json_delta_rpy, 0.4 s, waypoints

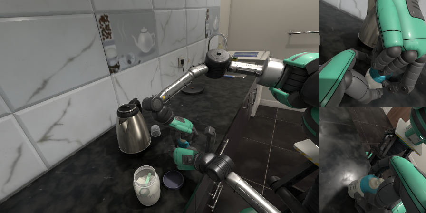R 490 -229 950, 1 1 -100, -100 5 -1, 38, tips 14 20 124, 25 72 125, 6 74 125, -10 41 57, -21 41 52. L 493 -225 913, -22 -82 -53, -97 26 1, 44, tips 14 -16 124, 23 -75 125, 6 -74 125, -10 -43 56, -22 -42 51. Camera 615 261 1390, -9 -88 -47, -98 15 -11

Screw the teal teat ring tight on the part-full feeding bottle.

{"right": {"position": {"x": 0.3, "y": -1.0, "z": -1.1}, "rotation": {"roll": 0.4, "pitch": 0.5, "yaw": -47.1}, "grip": 0.24, "thumb": {"thumb_x": 5.8, "thumb_y": 32.0, "thumb_z": -10.0}, "index": {"index_x": -3.0, "index_y": -17.9, "index_z": -4.2}, "middle": {"middle_x": -0.6, "middle_y": -16.1, "middle_z": -5.3}, "ring": {"ring_x": -0.5, "ring_y": 0.4, "ring_z": -0.4}, "little": {"little_x": 0.1, "little_y": 0.8, "little_z": -0.8}}, "left": {"position": {"x": -0.4, "y": -0.7, "z": 0.2}, "grip": 0.31, "thumb": {"thumb_x": 3.2, "thumb_y": -33.9, "thumb_z": -9.7}, "index": {"index_x": -1.6, "index_y": 17.1, "index_z": -3.9}, "middle": {"middle_x": -0.5, "middle_y": 17.2, "middle_z": -6.0}, "ring": {"ring_x": -0.1, "ring_y": -0.1, "ring_z": -0.4}, "little": {"little_x": 0.6, "little_y": 0.4, "little_z": 1.0}}}
